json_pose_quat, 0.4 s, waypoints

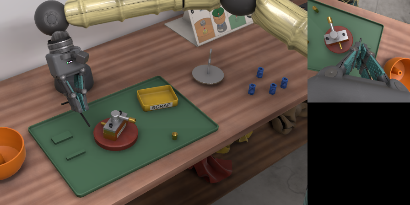R 782 172 132, -45 10 -89, 23 97 0, 4. Camera -2 807 957, 50 -59 -63, -75 -66 3
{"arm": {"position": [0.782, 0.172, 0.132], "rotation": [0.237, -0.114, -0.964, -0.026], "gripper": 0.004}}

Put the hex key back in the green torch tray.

{"arm": {"position": [0.794, 0.195, 0.065], "rotation": [0.373, -0.109, -0.920, -0.042], "gripper": 0.000}}
